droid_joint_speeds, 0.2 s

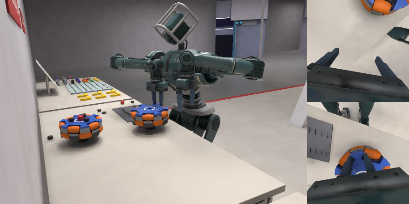R joints 98 1 -89 103 99 -89 87, 307 82 120, -2 -1 -100, -26 97 0, 32. L joints 111 77 -95 119 -78 101 -31, 361 339 173, 0 -1 -100, -96 -27 0, 110. Torso joints 358. Base. Camera 1181 1083 480, -62 -74 -26, -76 65 -4

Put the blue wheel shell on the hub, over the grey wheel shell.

[-0.04, 0.03, -0.01, 0.02, -0.02, 0.04, -0.02, 1.00, 0.00, 0.00, 0.00, 0.00, 0.00, 0.00, 0.00, 0.00, 0.000, 0.000, 0.000, 0.00]
